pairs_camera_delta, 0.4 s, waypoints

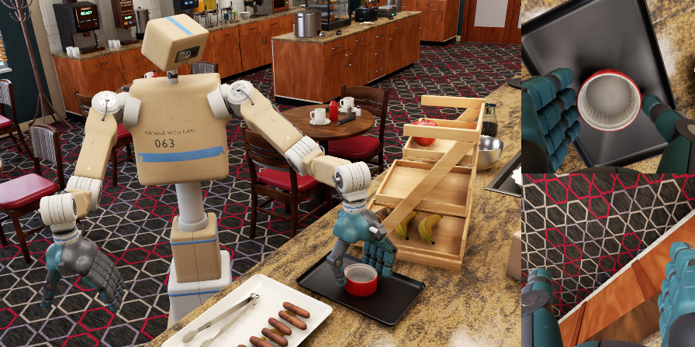R -477 328 1303, 6 91 42, 100 -9 4, 156, tips 0 -96 181, 43 93 184, 14 93 184, -14 93 184, -43 93 184. L 267 261 1315, 13 95 29, -89 24 -39, 92, tips 0 61 180, 43 -57 184, 14 -57 184, -14 -57 184, -43 -57 184. Camera 1915, -6 -91 -41

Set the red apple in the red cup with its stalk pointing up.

R: position x=+0 y=+0 z=+0 rotation rx=-0.1 ry=+0.0 rz=-0.1 | L: position x=+0 y=-2 z=-1 rotation rx=+0.2 ry=+0.3 rz=+0.1 grip=+8 thumb thumb_x=+0 thumb_y=+4 thumb_z=+0 index index_x=+0 index_y=-5 index_z=+0 middle middle_x=+0 middle_y=-5 middle_z=+0 ring ring_x=+0 ring_y=-5 ring_z=+0 little little_x=+0 little_y=-5 little_z=+0
